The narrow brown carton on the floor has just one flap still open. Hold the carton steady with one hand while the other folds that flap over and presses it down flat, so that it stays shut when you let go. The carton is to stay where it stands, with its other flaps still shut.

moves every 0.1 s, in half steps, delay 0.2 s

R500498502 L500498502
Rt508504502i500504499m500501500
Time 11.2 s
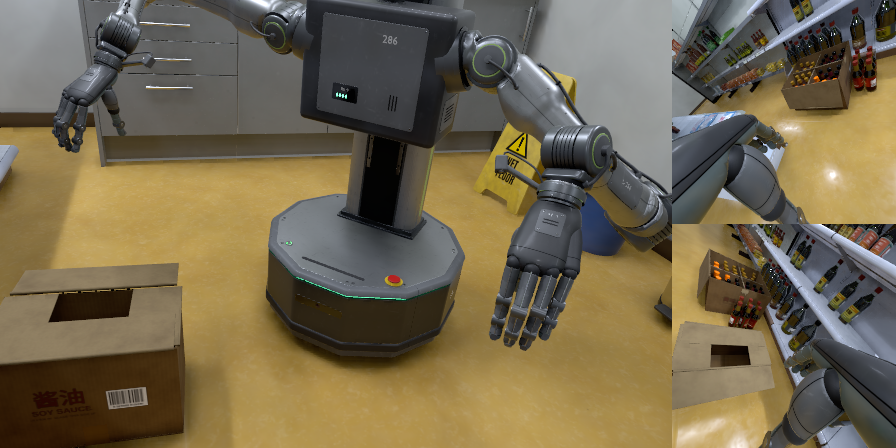C528 R368613533500600500456500410114t518487647i525624648m505625649r485625645l467623622e374531638 L575613404500600500544500590114t518513647i525376648m505375649r485375645l467377622e653599464

Rt544531501i502518492m500511498r500505499l500501500
Rt569567484i504534480m500527495r498514495l497505497 L502498500
Rt561597460i506540471m500541486r496535482l492511492
Rt514604444i505529476m501544476r495535480l488519484
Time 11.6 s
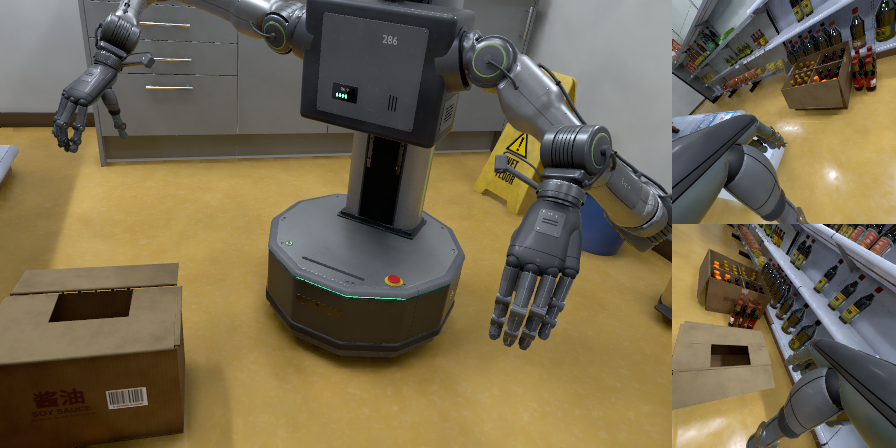C528 R368613533500600500456500410113t544502650i526634645m505631648r485628644l467623622e374532639 L575613404500600500544500590114t518513647i525376648m505375649r485375645l467377622e653599464

R502496504t480576455m501525484r496529479l489519482
Rt479537477i501506493m500512489r498515486
Rt486512494i501504495m500506493r499508492
Rt493504499
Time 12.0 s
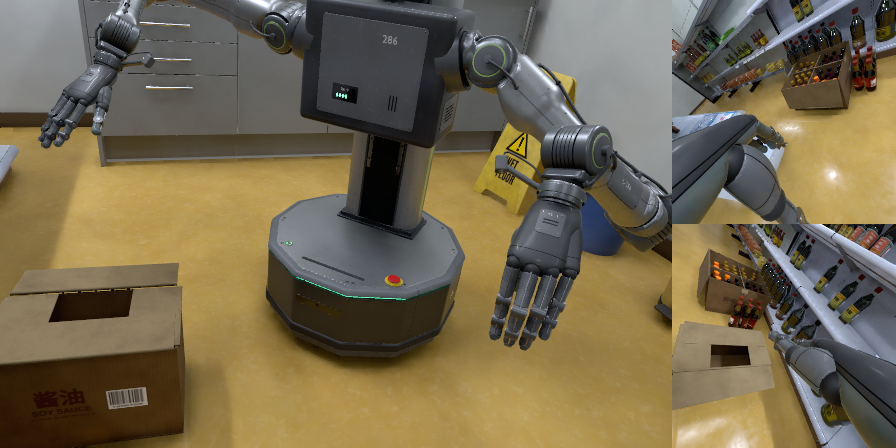C528 R368613533500600500456500410038t577616593i531667620m505677627r480667622l455640609e374531639 L575613404500600500544500590114t518513647i525376648m505375649r485375645l467377622e653599464

R501508506t494503499 L487506506498504502500t500497501i500504501m500504500r500504500l500503501
R501522510498496500500t496502498m500501499 L467516512497510506500t500493501i500507501m500507500r500507500l500505503
R502546516496494500500l499503496 L438532519495518511500t500490501i500510501m500510500r500510500l500507504
R502564522496490500500i500504496 L413544528494526515500t500489500i500510500m500511500r500511500l500506503
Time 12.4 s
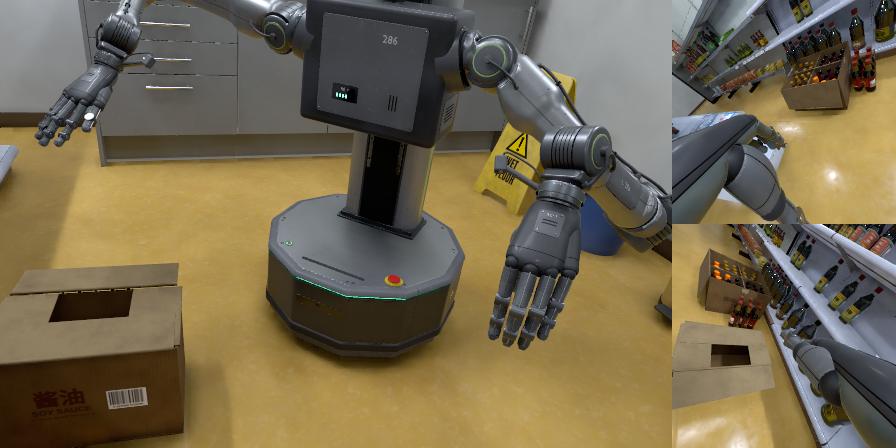C528 R368613534500600500456500410034t567623589i532667620m505682621r479673616l453643605e374531638 L574613404500600500545501589114t518511647i525378649m505377649r485377645l467379623e653599464

R503578524494490501500 L395554534492532517500t500489500i500510500m500511500r500511500l501506503
R503584526494488503500i500503496 L390556539492534519500t500490500i500510500m500511500r500511500l500506502
R505586524494488503500i500502497 L388556541492534519500t500490500i500510500m500511500r500511500l500506502
R505584524494488503500i500500499 L388556541492534521500t500489500i500510500m500511500r500511500l500508502
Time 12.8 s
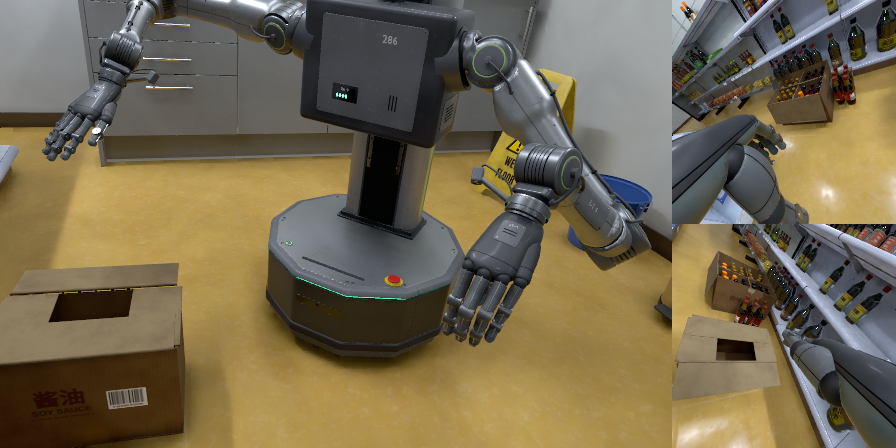C528 R368625537500600498461498408035t566623588i532670616m505682621r479673616l453644605e375544644 L559621408491600497558508581088t518497648i525392650m505391649r485390645l467388628e644612467

R505586524494490501500 L386558541490534521500t500490500i500510500m500511500r500511500l500509501
R503586524494490501500 L388558541490532521500t500492500i500504500m500505500r500505500
R504586522494488501500 L388558541492532519500t500498500i500504500m500504500r500504500l500505500
R504586522496488502500 L388558541492534519500t500498500i500503500l500505500
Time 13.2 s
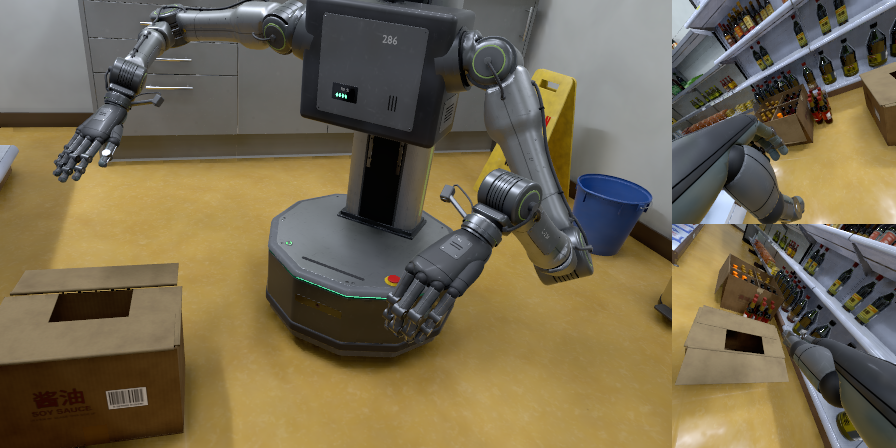C528 R369640541499600494467494406035t566623588i532670615m505682621r479673616l453644605e379565651 L539631415479598495572519567063t518485648i525404650m505405649r485404645l467399630e627630475

R504586522494488503500 L388558539492534519500
R504584522494490503500 L388560539490534521500t500489499i500507499m500504500
R504584520494490501500 L388560539490534521500t500499500i500500499m500501500
R504584518494488501500 L388560539490536521500i500499500
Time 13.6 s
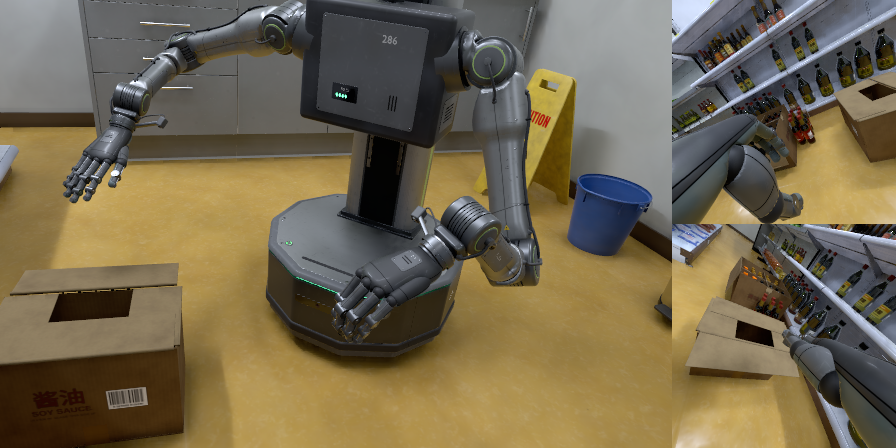C528 R369655544499600491474491404035t566623588i532670615m505682621r479673616l453644605e387583655 L519641422468595496581529551057t518482648i525408650m505407649r485406645l467404630e608643485

R504586518494488501500 L388558539491538523500
R504586518494488503500 L388558539491538523500t500502500m500499500
R504586518494488503500 L388558539493536523500
R504588516494488503500 L388556539492534521500
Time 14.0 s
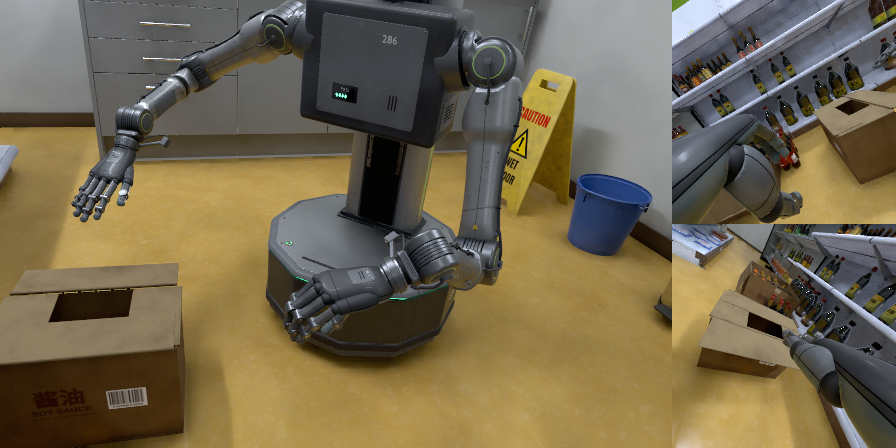C528 R370670547500599488481488403035t566623588i532670615m505682621r479673616l453644604e396598657 L499651428456590499585542531056t518481648i525407649m505408649r485406645l467404630e591650495

R501588512494488501500 L388556541492532519500
R503586510494488501500 L386554543492530517500
R503586508494486503500 L386552545494528517500
R503588506494484503500 L387552547494526515500
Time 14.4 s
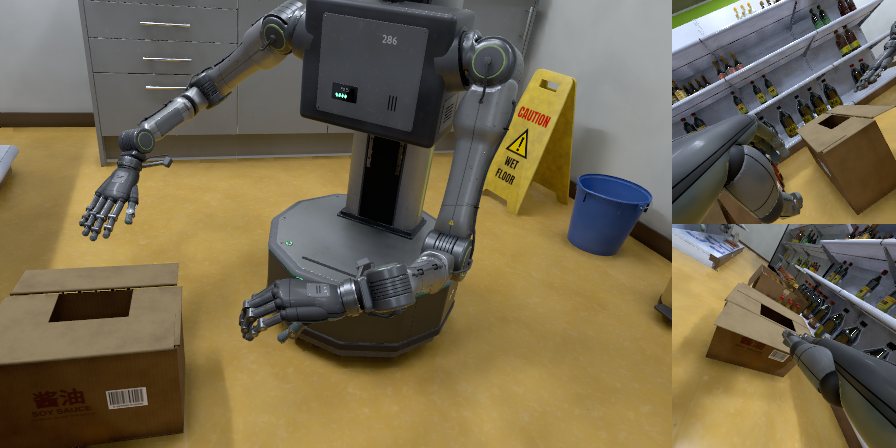C528 R370685549500599484488484402035t566623588i532670615m505682621r479673616l453644604e405610656 L479661435447584504584553511056t518481648i525408650m505407649r485406645l467404630e576651499

R500588502492484503500 L389552547494526515500
R500586500492484503500 L389554549494526515500
R502576500494486503500 L389552547494524515500
R502558498494488503500 L389552547494524515500
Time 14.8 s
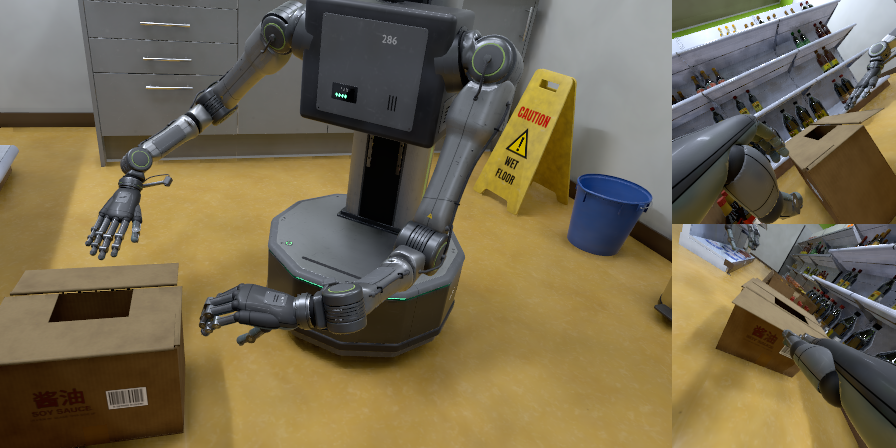C528 R370700550500598480497480402035t566623588i532670615m505682621r479673616l453644604e411621651 L460670444440580510580560496056t518481648i525408650m505407649r485406645l467404630e561648501

R502536498 L402546541495520511500
R500516498498496500500 L425536535497516508500
R500504500 L456522521498510504500
hold
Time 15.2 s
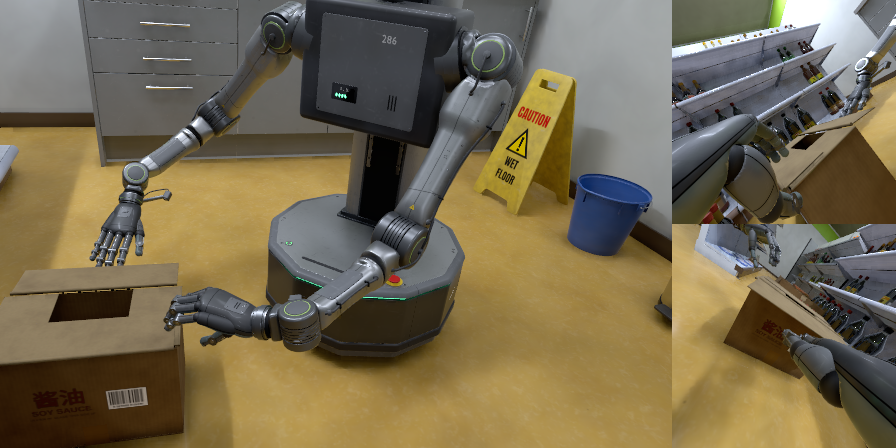C528 R370710549501597477504477403035t566623588i532670615m505682621r479673616l453644604e414628644 L441679452436575516573566483056t518481648i525408650m505407649r485406645l467404630e548642497

L494502503
hold
hold
L502498498
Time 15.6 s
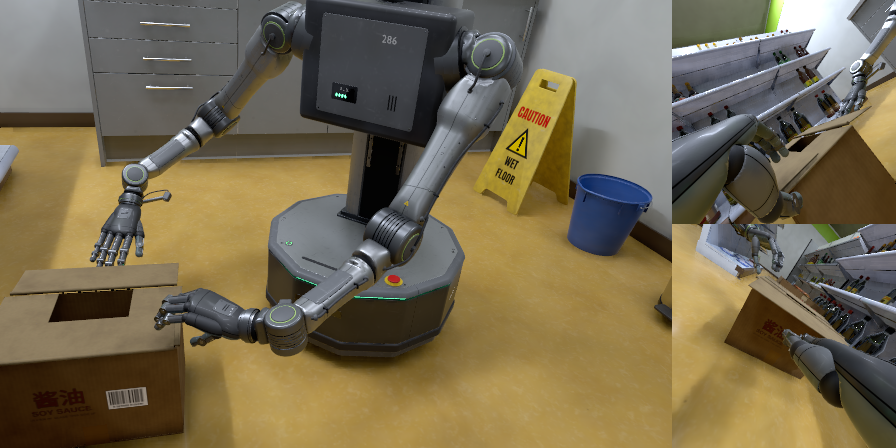C528 R370711549501597477504477403035t566623588i532670615m505682621r479673616l453644604e414628644 L437681454436574518572567480056t518481648i525408650m505407649r485406645l467404630e543639494

hold
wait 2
L502496500
R502496500
L502496500
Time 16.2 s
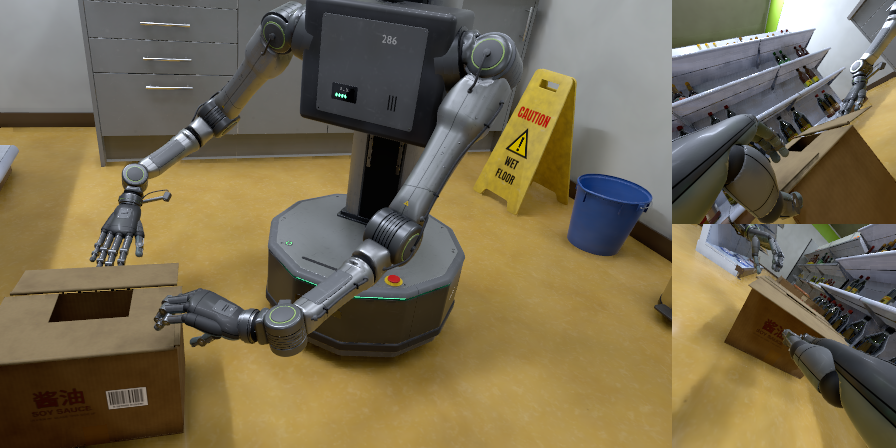C528 R370711549501597477504477403035t566623588i532670615m505682621r479673616l453644604e414628644 L437681454436575518572567481056t518481648i525408650m505407649r485406645l467404630e543639494

hold
R500496502
Rl500503496
hold
R502496496 L498502500t500498500i500502500m500502500r500502500l500502500
R504496483 L486518500t500495500i500503500m500501500
R508496467 L473532497t500498500i500502500m500502500
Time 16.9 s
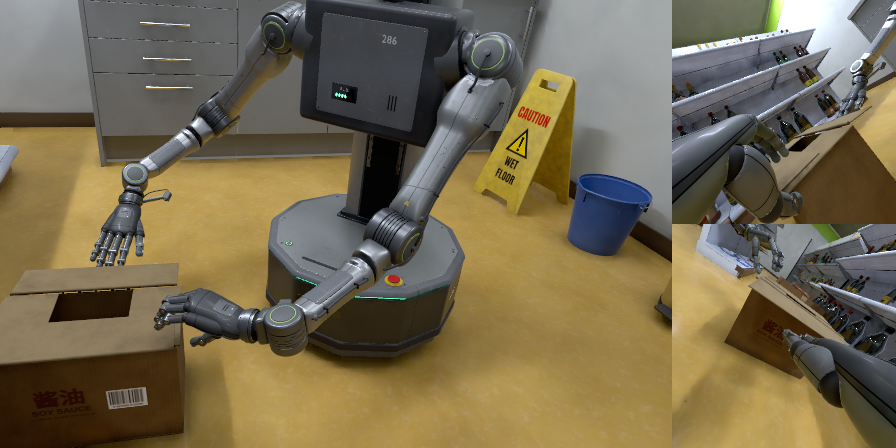C528 R371710549501597477504477403035t566623588i532670615m505682621r479673616l453645604e414628644 L437681453436575518572567481056t518481648i525408650m505407649r485406645l467404630e543639494

R514496448 L470538497r500501500
R517496438 L473532497t500499500i500503500m500502500r500502500l500502500
R516496442 L484522498t500495500i500506500m500505500r500505500l500505500
R511494456 L490514499m500505500r500505500l500505500
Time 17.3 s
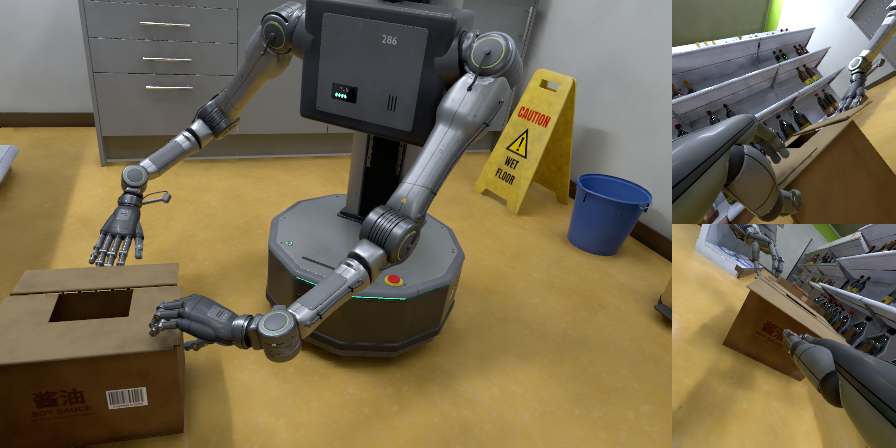C528 R371710545501597477504477403035t566623588i532670615m505682621r479673616l453645604e414630641 L433685453436574518572567481051t518479648i525410650m505409649r485408645l467406630e540635490

R507496475 Lt500495500i500506500m500505500r500505500l500505500
R503496490 L498502500t499500500i500502500m500501500r500505500l500506500
Lt500496499i500504499r500506500l500506500
Lt500493499i500504499m500502500
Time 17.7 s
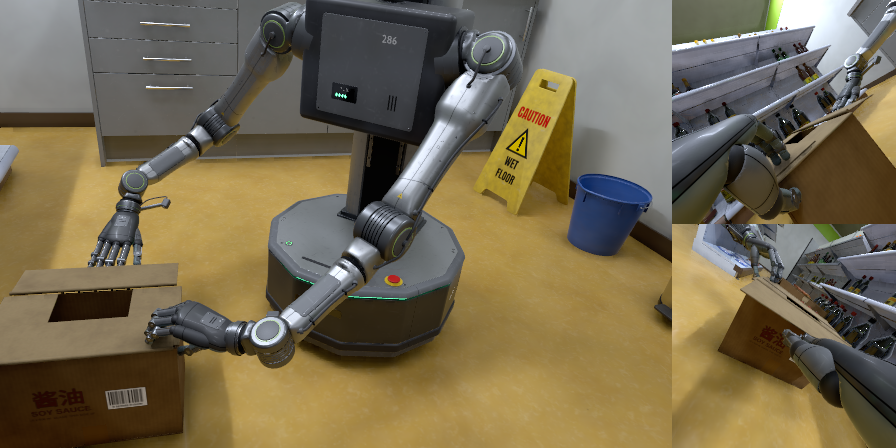C528 R374710537501597477504477403035t566623588i532670615m505682621r479673616l453645604e415633636 L431688453436574518572567481044t518476648i525415650m505413649r485414645l467412630e537631486

hold
Lm500502499
R502484500 Li500504499
R502462498 L500502502500500500500
R501432494
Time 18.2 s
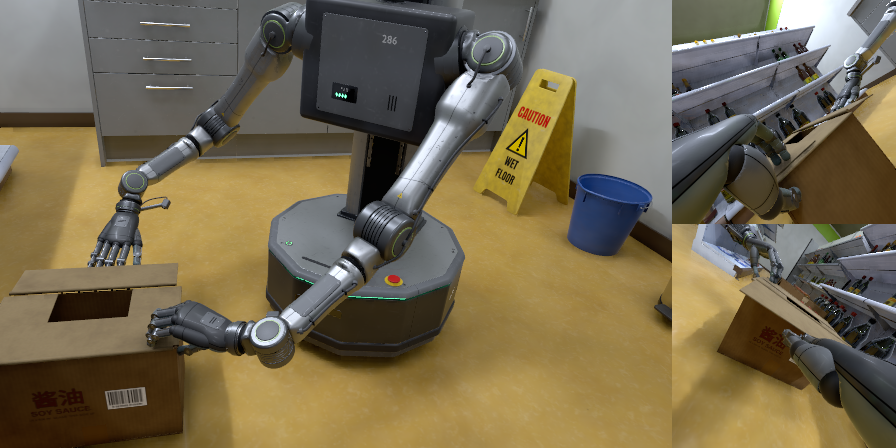C528 R374710536501597477504477403035t566623588i532670615m505682621r479673616l453645604e415633636 L431688453435574518572567480044t519475648i525415649m505413649r485418645l467417630e537631486

R503406490
R506396481
R511400471
R513412456m500501499
